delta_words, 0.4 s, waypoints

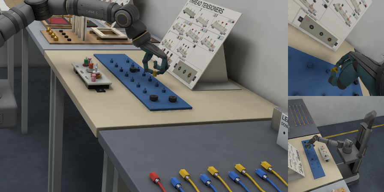R 72 423 1529, 0 100 0, 100 0 -10, 4, tips 15 26 91, 15 48 92, 6 37 55. Base. Camera 470, 3 31 95, 100 -8 0

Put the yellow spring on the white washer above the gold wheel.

R left 89 up 32 near 8 ccw 7 close 4t501508496i502491495m500500498 B500500500
